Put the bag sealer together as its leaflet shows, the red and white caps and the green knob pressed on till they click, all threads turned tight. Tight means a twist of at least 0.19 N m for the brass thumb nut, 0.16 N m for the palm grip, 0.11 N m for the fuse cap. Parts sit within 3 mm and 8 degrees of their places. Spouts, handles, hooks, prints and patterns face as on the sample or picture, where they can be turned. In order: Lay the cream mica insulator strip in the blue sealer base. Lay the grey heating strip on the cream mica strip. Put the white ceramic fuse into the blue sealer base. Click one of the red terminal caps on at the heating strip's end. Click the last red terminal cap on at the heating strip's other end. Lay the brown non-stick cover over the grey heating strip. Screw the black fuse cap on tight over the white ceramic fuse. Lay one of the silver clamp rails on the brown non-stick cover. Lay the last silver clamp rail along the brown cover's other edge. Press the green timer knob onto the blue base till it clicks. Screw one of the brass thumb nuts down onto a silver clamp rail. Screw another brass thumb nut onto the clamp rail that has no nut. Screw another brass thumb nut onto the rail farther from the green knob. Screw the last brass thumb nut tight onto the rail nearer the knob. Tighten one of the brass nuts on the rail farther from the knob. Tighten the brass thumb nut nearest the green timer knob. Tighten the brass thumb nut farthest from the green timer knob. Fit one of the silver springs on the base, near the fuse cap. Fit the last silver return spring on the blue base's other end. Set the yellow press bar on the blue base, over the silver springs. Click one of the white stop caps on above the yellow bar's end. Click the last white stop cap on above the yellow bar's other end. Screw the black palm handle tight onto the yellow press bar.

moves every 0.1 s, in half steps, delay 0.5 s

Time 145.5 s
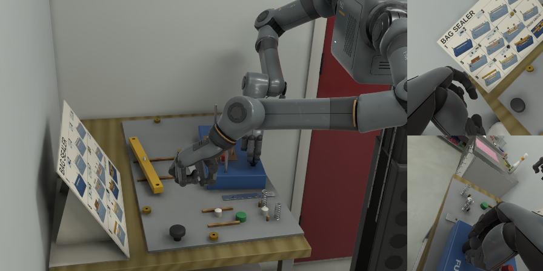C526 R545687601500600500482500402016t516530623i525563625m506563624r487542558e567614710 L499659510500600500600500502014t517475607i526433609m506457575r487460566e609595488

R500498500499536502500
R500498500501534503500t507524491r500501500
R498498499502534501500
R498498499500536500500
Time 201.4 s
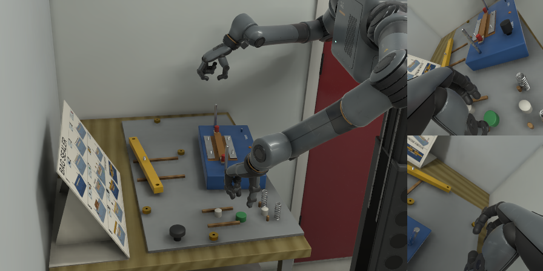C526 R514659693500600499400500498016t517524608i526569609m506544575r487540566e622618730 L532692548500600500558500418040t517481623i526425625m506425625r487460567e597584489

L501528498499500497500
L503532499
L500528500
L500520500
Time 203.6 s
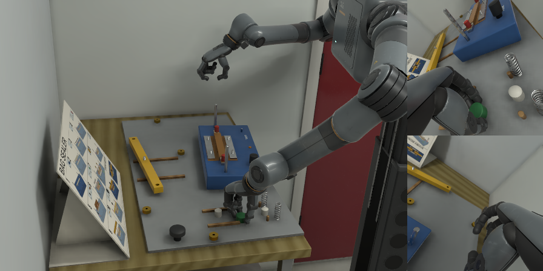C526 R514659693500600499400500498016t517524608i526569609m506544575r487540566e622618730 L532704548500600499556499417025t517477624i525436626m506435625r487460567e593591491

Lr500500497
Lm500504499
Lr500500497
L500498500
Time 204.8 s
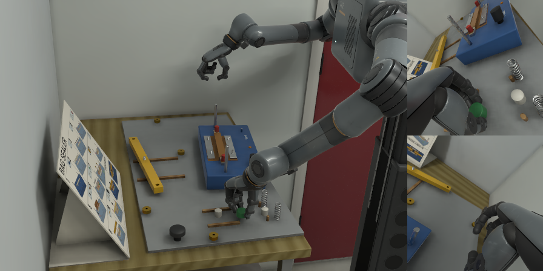C526 R514659693500600499400500498016t517524608i526569609m506544575r487540566e622618730 L532699548500600499555499417023t517475623i525437626m506435625r487459559e594588490

L505460595500532500500t501491498i500506498m500503499
L506468597500532500500
L506474599500532500500
L505480601501532498500e433512542
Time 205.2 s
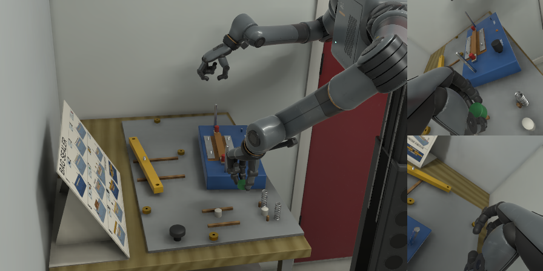C526 R514659693500600499400500498016t517524608i526569609m506544575r487540566e622618730 L533682560499600499541499409023t517475623i525437625m506435625r487458557e591576490

L505486601501532498500e428514553
L506490602500530500500e432518557
L506494602502530501500e436522563
L506496602502532501500e436520574
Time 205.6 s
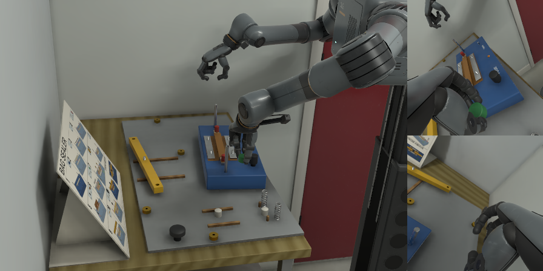C526 R514659693500600499400500498016t517524608i526569609m506544575r487540566e622618730 L535673584499600499514499401023t516475623i525436625m506435624r486457556e577577497

L507500600500530500500t501490498i499507498
L506504602500530500500t501489498m500504499
L506508602502532501500t502488497i499508497m500505498
L506510602502532501500
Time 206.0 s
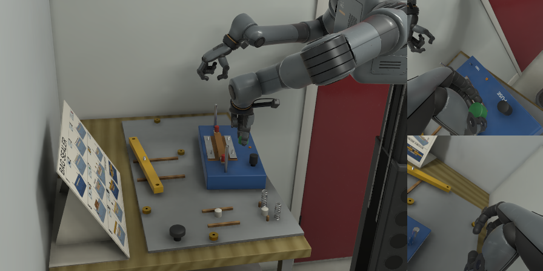C526 R514659693500600499400500498016t517524608i526569609m506544575r487540566e622617730 L536670606499600499490499400023t516475623i525436625m506435624r486457556e562581510

L506514599500530500500i499508498e470532605
L506520597500530500500e479530609
L506528597501530503500e492538610
L507534591501530503500e503540609
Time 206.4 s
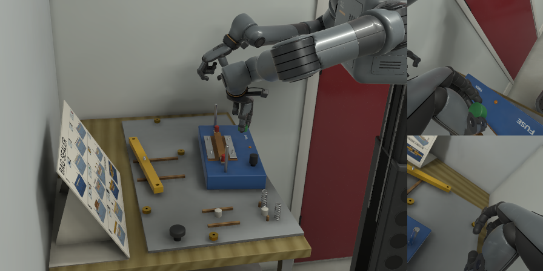C526 R514659693500600499400500498016t517524608i526569609m506544575r487540566e622618730 L538671629499600499467499406022t516475623i525437625m506435625r486457556e550587529

L504538568502524501500
L503538541502514501500
L501524518500506500500
Lt501490498i499507498m500503499
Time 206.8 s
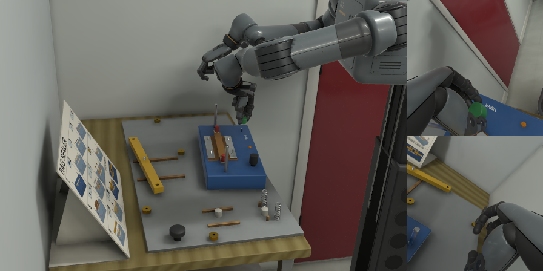C526 R514659693500600499400500498016t517524608i526569609m506544575r487540566e622618730 L539676651499600499445499416022t517475623i525437625m506436624r486457556e546595553

Lt501492499i500506498
hold
L500500500502500501500
L502508501503500497500m500502499
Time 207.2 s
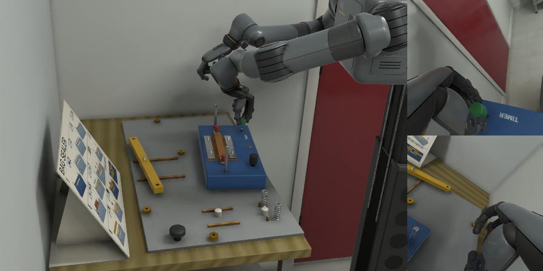C526 R514659693500600499400500498016t517524608i526569609m506544575r487540566e622618730 L540684662499600499435499424022t517475623i525437625m506436624r486457556e549602568

L503516499505500494500
L503518499
L501514498501500498500
L500510500501500498500
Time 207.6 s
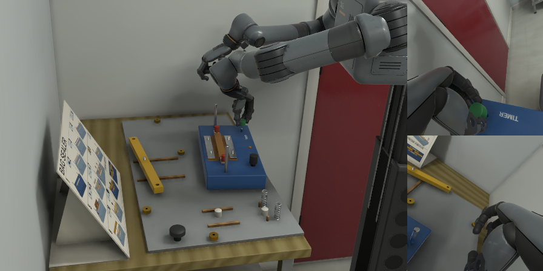C526 R514659693500600499400500498016t517524608i526569609m506544575r487540566e622618730 L540683661499600500435499424023t517475624i525437625m506436624r486457556e549602568

L502508501
L502508501
L500508500
hold
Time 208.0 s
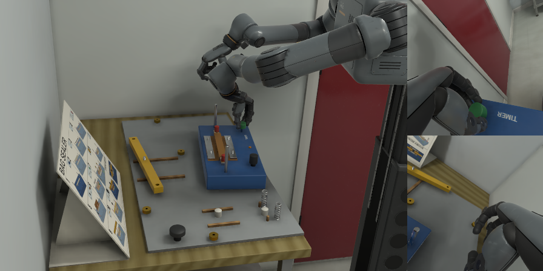C526 R514659693500600499400500498016t517524608i526569609m506544575r487540566e622618730 L540687661502600502435503424023t517475624i525437625m506435624r486457556e550605568

hold
hold
L500504500t500495499i500503499m500501500
L500508500t500499500i500501500m500501500
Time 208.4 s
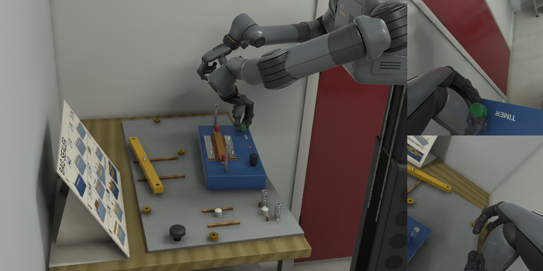C526 R514659693500600499400500498016t517524608i526569609m506544575r487540566e622618730 L540689662503600503435504424023t517475624i525437625m506435624r486457556e551606569

Lt500501500i500499500m500499500
L501502498499500502500t500502500i500498500m500498500
L498492499498500505500t500502500i500498500m500497500
L498482499496500509500t500503500i500497500m500497500
L498478499i501492500m500495500r500501504
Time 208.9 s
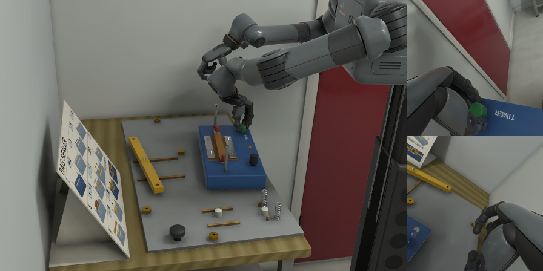C526 R514659693500600499400500498016t517524608i526569609m506544575r487540566e622618730 L540689662503600503435504424023t517475624i525436625m506435624r486457556e551607569

L500480500t500501500i501493499r500501505e492480494
Li500496500r500501505
L500496500r500501506
Li500501500r500501505
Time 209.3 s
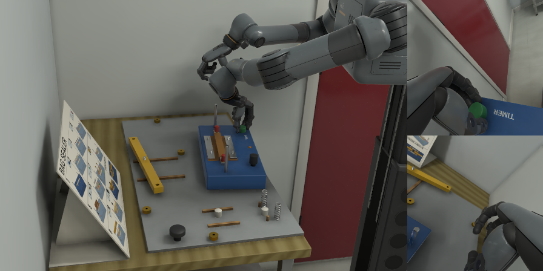C526 R514659693500600499400500498016t517524608i526569609m506544575r487540566e622618730 L540689661501600502435502424027t517477624i525434625m506433625r486457556e551606569

Lr500501504
Lt500496500i500505500m500503500
Lt500494500i499505500m500505500r500500501
L501502498498500499500i499506500m500505500
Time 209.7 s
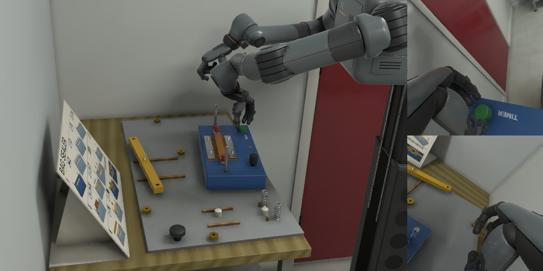C526 R514659693500600499400500498016t517524608i526569609m506544575r487540566e622618730 L540686661498600501435499424035t516479624i526427625m506428625r487458561e549602568

Lt500495500i499506500m500505500
Lt500496500i499506500m500505500
L502500501t500496500i499506500m500505500
Lt500495500i499506500m500505500
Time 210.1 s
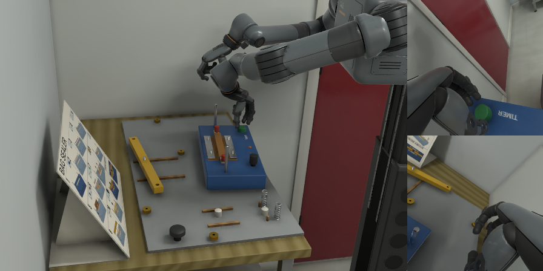C526 R514659693500600499400500498016t517524608i526569609m506544575r487540566e622618730 L540685661498600501435499424034t517479624i526429625m506428625r487460566e549602568

Lt500495500i499506500m500505500
L500500500t500495500i499507500m500505500
Lt500495500i499507500m500505500
L500502500t500495500m500505500
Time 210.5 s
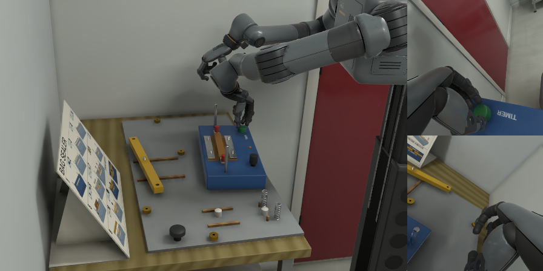C526 R514659693500600499400500498016t517524608i526569609m506544575r487540566e622618730 L540686661499600500435499424020t517472624i525436625m506435625r487460566e549603568

L500510500t500495500i500503499m500505500
L500522500t500494500m500505500
L499530497t500496499i500502499m500501499
L497534497t501491497i500503499m500502499r500500499
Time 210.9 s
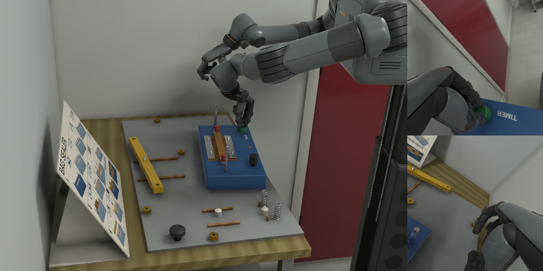C526 R514659693500600499400500498016t517524608i526569609m506544575r487540566e622618730 L540686661499600500435499424008t517466624i524443625m506441625r487460566e549603568

Lt502486495i500504498m500504498r500500497
Lt502485495i500505498
L495532496r500500497
Lr500500497
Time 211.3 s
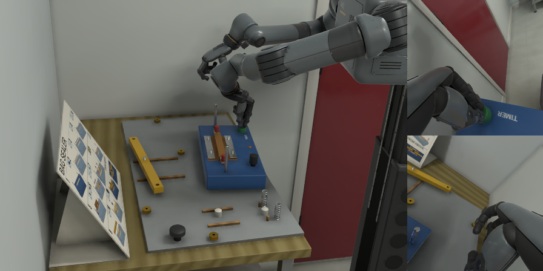C526 R515659693500600499400500498016t517524608i526569609m506544575r487540566e622618730 L540686662499600500435499424000t516464625i524448625m506447625r487460566e550603569

hold
Lr500500497
L497502503t502488496i500503499
L497496501t501492497i500500499m500497500r500499500
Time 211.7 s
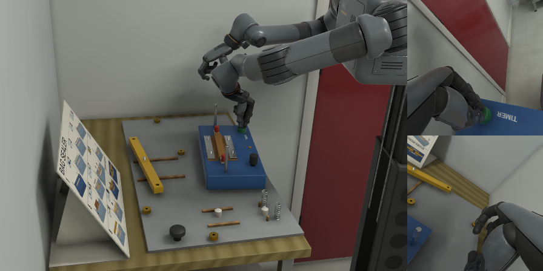C526 R515659693499600499400499498016t517524608i526569609m506544575r487540566e622618730 L540687662498600500435499424000t516462624i524450624m506451623r487460564e550604569

L498490499t501502499i501493500m500492501r500500504
L502490496t500507501i501490501m500489502r500500506
Lt500508501i501491501m500490502r500501505
Lr500500503
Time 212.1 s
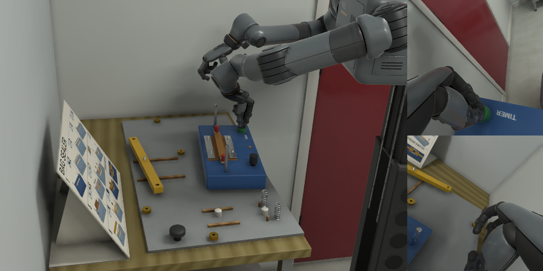C526 R515659693500600499400499498016t517524608i526569609m506544575r487540566e622618730 L540687662498600500435499424000t516462624i524451624m506451623r487459561e550604570

L500498500m500498500
R497502501 L498500499i500499500r500500501
hold
L500500500
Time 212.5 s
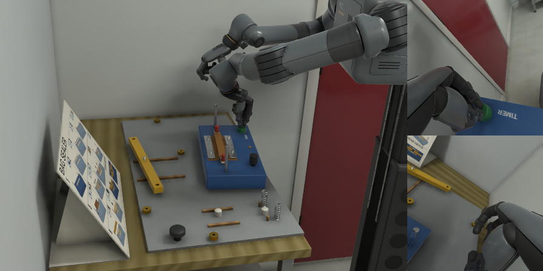C526 R514659693500600499400500498016t517524608i526569609m506544575r487540566e622618730 L540685662499600499435499424000t517461623i524445624m506444624r487459563e549603568

R503500499
Ri500501502m500500501
Rt500494507i501509509m500501511
Rt500481514i502523515m500512532
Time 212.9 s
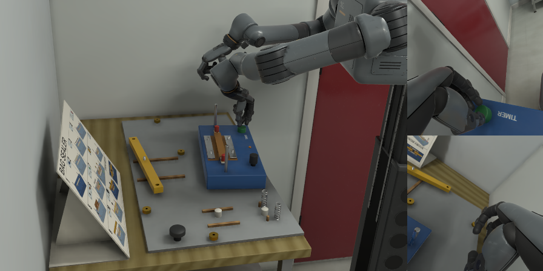C526 R514659693500600499400500498016t517524608i526569609m506544575r487540566e622618730 L540685661499600500435499424012t516467624i525439625m506439624r487460566e549603568

Rt500471514i502530512m500542546
Rt500470507i502524505m500555538
Rm500550518
Ri501506498m500528502
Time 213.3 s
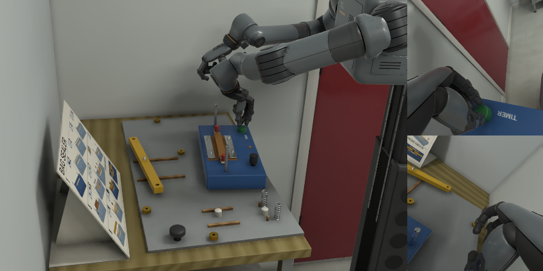C526 R514659693500600499400500498017t517523608i526570611m506544575r487540566e622618730 L540685661499600500435499424012t516467624i525439625m506439624r487460567e549603568

Ri500503499m500512499
Ri500503499
Rm500502500
hold
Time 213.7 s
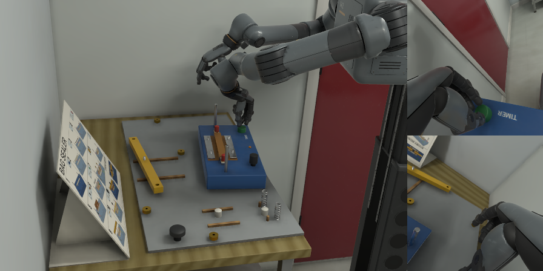C526 R514659693500600499400500498076t517496624i528600625m506578622r487540566e622618730 L540685662499600500435499424012t516467624i525439625m506439624r487460567e549603568

hold
R494504489500492500500t500505501i500497501m500499500 L500484496500498500500
R488510473500482500500t500512502i499488502m500494500 L497468488500492500500
R477518454500470500500t500517502i498483502m500488500 L485456465500476500500
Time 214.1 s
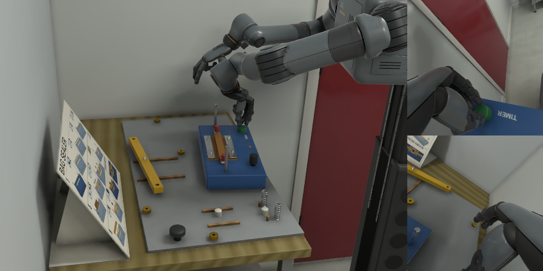C526 R514659693500600499400500498096t517488622i529606623m506607625r487540566e622618730 L540685662499600500435499424012t516467624i525439625m506439624r487460567e549603568

R467524437500458500500t500514501m500488500 L475450438500462500500e483448407
R462530424500450500500t500510500i499489500m500488500 L469454418501454498500e491444395
R462534419500446500500t500509500i499490500m500488500 L467462408501450498500e502448393
R461536421499444502500t500512500i499490500m500488500 L466468406500450500500
R462538424499446502500t500512500i499490500m500488500 L467470408500448500500
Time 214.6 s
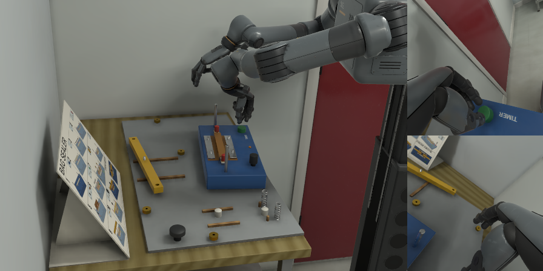C526 R512662688500600499401500485084t517498624i528596625m506601625r487540566e617618730 L539679658498600500442499419012t516467624i525439625m506439624r487460567e547599561

R462542424497446501500t500510500i499490500m500488500 L467474408501448498500
R462546424498446499500t500501500i499494500m500493500 L466478406501448498500
R464548424500448500500t500502500i500496500m500495500 L465480403499448497500
R465552427499448502500t500502499i500497499 L465482403498448499500
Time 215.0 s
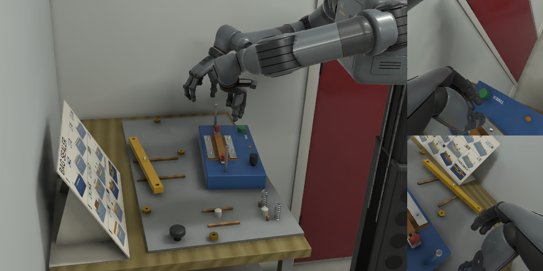C526 R503669671500600500415500447056t517511624i527582625m506585625r487540566e602619727 L531670639498600500475499403012t516467624i525439625m506439624r487460567e547587538

R468560435499450502500t501511498i500494499m500495499r500500498 L464484405500448500500
R475564445499456502500t500502499i500499499m500499499r500500501 L466484406500448500500
R483558464499468502500t500499500i500502500m500499500r500500501 L466486406500448500500
R492546483500482500500 L464488405500450500500e556490453
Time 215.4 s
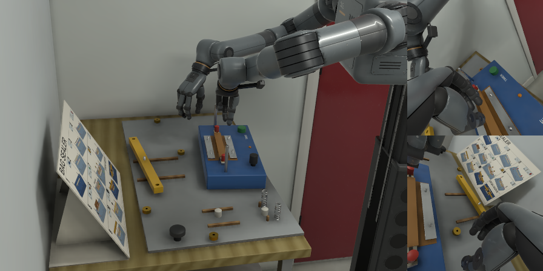C526 R495678656501600500439500421039t517519624i526573625m506575625r487540566e588620721 L525665621499600500510500401012t516467624i525439625m506439624r487460567e553582522

R498524495500492500500 L464488405500450500500
L466490410498450499500
L475498425498458499500
L479500444500470500500
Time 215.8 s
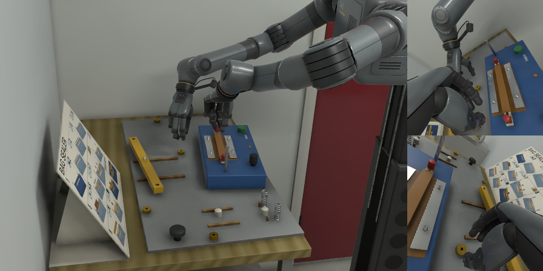C526 R489692642500600500472500404031t517523623i526570624m506572624r487540567e570623704 L516661597499600500552500415012t516467624i525439625m506439624r487460567e570581502

L487502470500484500500
L496502489
hold
hold
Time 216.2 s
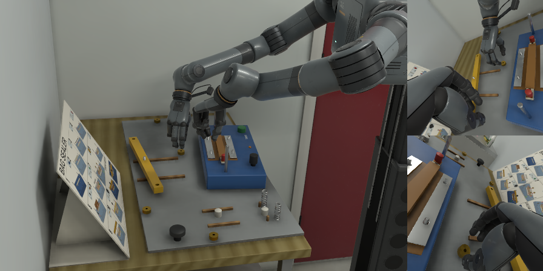C526 R488696641500600500476500403034t517522623i526572624m506572625r487540567e569623701 L509659579500600500577500436012t516467624i525439625m506439624r487460567e578580496

hold
hold
L502500501
hold
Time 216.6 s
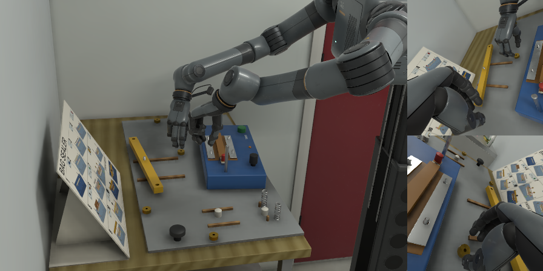C526 R488696641500600500476500403034t517522623i526572624m506572625r487540567e569624701 L507659573500600500583500445012t516467624i525439625m506439624r487460567e582580494

hold
R500516500t500502500i500498500m500498500
R500530500500498500500t500505499m500497499r500500499
R500532500t500501500i500499500m500498500r500500499
R498528499t500506499i500498499m500497499
R500522500t501512498i500494499m500494499r500500497
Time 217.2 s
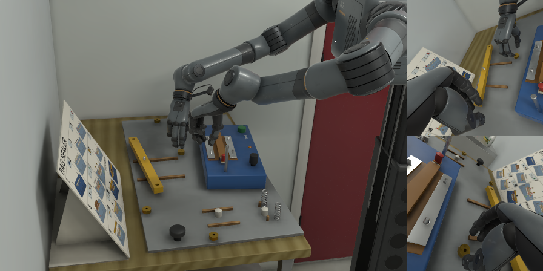C526 R488695641500600500476500403034t517522623i526572624m506572625r487540567e569624701 L507659573500600500583500444012t516467624i525439625m506439624r487460567e582580494

R500512500501500503500t500501500i500499500m500499500r500500501
Rt500495501i500501501m500503501r500500501 L501498503
Rt499491502i500503501
Rt499495501
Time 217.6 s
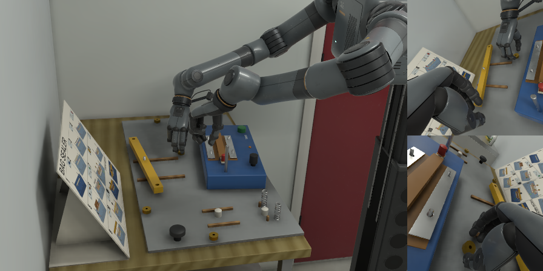C526 R488701641500600500477500403029t517524623i526571624m506570624r487540566e568625698 L507659573500600500583500444012t516467624i525439625m506439624r487460567e582580494

R500500500t500499500
Rt500505500i500497500m500497500
Rt500506500i500495500m500495500
Ri500495500m500495500
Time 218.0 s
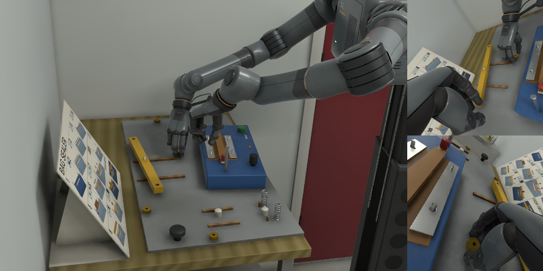C526 R488704641499600500477500403026t517526623i526569624m506569624r487540566e568626697 L507659573500600500583500444012t516467624i525439625m506439624r487460567e582580494

Rt500505500i500495500m500495500
Rt500504500i499495500m500495500
Rt500499500i500499500m500497500
Rt501505499i500498499m500498499
Rt501511497i500496498m500497498r500500497
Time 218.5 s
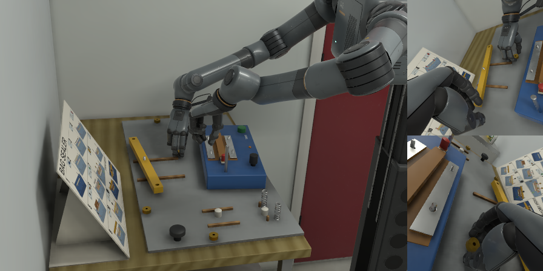C526 R488704641499600500477500403025t517526624i525568625m506568625r487540566e568626697 L507659573500600500583500444012t516467624i525439625m506439624r487460567e582580494

Rt501515495i500494498m500495497
Rt501513496r500500497
Rt501513496i499493498m500493497r500500497
Rt501512497r500500497
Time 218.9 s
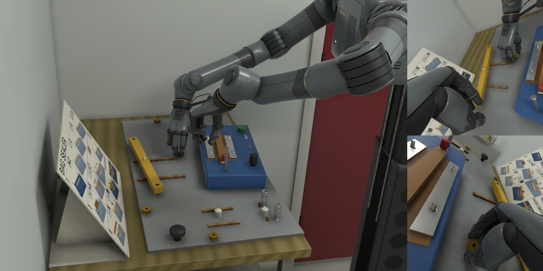C526 R488704641499600500477500403019t517528624i525564625m506564625r487540566e568626697 L507659573500600500583500444012t516467624i525439625m506439624r487460567e582580494

R500496500m500493498r500500497
R500486500500498500500r500500497
R504470502500492500500
R517448501500476500500r500501497
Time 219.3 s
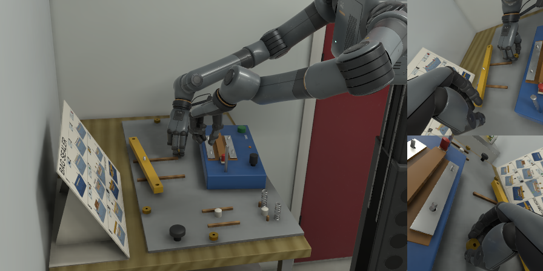C526 R488704641499600500477500403017t517531623i525564624m506564624r487540563e568626697 L507659573500600500583500444012t516467624i525439625m506439624r487460567e582580494

R532432501500460500500
R548432502501446498500
R559442500501436498500r500501499
R565454501499432497500
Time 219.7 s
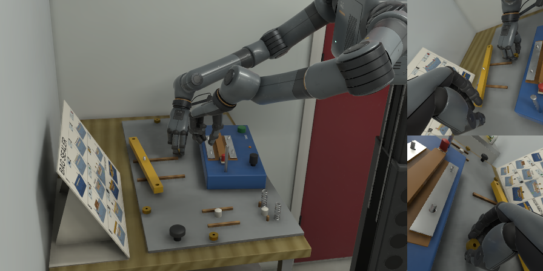C526 R488703641499600500477500403017t516531623i525563624m506564625r487540560e568625697 L507659573500600500583500444012t516467624i525439625m506439624r487460567e582580494

R565466503499436497500
R554482502501448498500
R539496500501462498500
R522500499499480497500
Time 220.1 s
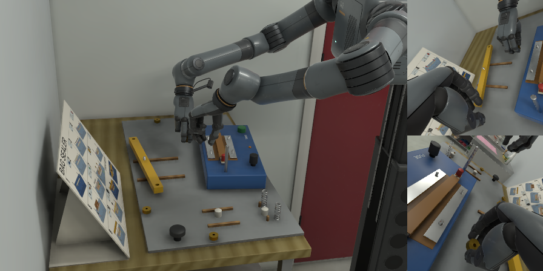C526 R495690642499600500505500400017t516530623i525563624m506564625r487541557e568621703 L507659573500600500583500444012t516467624i525439625m506439624r487460567e582580494

hold
hold
hold
R500510500
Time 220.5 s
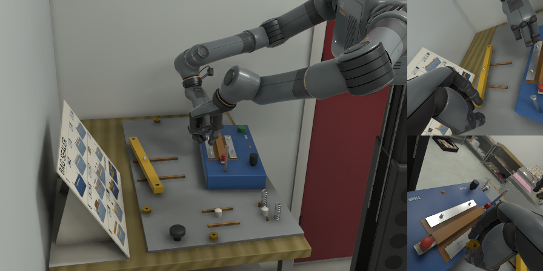C526 R508682642499600500548501412017t516530623i525563624m506564625r487542557e568618706 L507659573500600500583500444012t516467624i525439625m506439624r487460567e582580494

R502518501
R502518501
R500514500
R500512500
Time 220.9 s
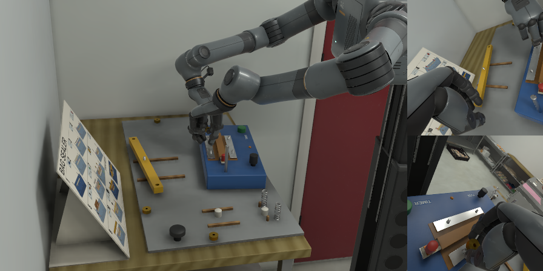C526 R510682642500600500556500417017t516530623i525563624m506564625r487542557e567618706 L507659573500600500583500444012t516467624i525439625m506439624r487460567e582580494

R502508501
R502508501
R500508500t503513497m500493497r500501500
hold
